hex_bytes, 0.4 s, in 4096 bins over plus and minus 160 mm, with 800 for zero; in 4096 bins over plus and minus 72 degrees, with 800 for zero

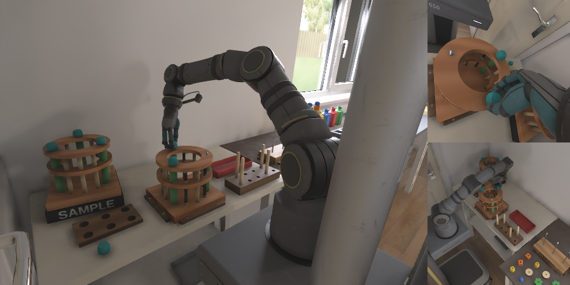R -125 270 723, 6 98 21, -27 21 -94, 21, tips 12 22 104, 21 55 106, 5 56 105. Base. Camera 442, 1 34 94, 100 -3 0

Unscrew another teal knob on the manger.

8077FC7FB7F17464AAEC380680C7FB8008008008007F37FC800800800
